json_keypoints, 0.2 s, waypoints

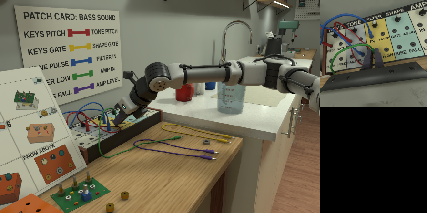R 877 -73 38, 69 -1 -72, -1 -100 0, 8. Base. Camera 339 546 342, 50 -81 -30, -85 -52 0
{"arm": {"points": [794.5, -71.8, 124.8, 877.6, -59.0, 38.0, 877.3, -87.0, 38.1]}, "base": [0.0, 0.0, 0.000]}

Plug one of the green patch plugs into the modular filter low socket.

{"arm": {"points": [794.5, -71.7, 126.8, 877.5, -63.0, 40.0, 877.3, -83.0, 40.1]}, "base": [0.0, -0.1, 0.000]}
